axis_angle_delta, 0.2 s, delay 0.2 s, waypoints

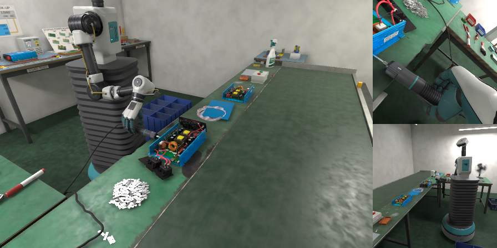R 369 -368 21, 1 7 -100, -21 -98 -7, 33, tips 16 19 124, 21 66 126, 4 67 126, -13 67 121, -27 63 109. Base. Camera 864 -1184 556, -25 84 -48, 96 28 0

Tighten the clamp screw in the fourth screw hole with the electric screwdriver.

position: 0.2 -0.1 0.2; rotation: -0.37 -0.75 -0.55 0.3; gripper: 1.8; thumb: 0.1 3.0 -0.8; index: -0.1 -1.5 -0.5; middle: 0.0 -0.8 -0.2; ring: 0.0 -0.4 -0.1; little: 0.0 -0.2 0.0
base: 0.0 -0.1 0.0
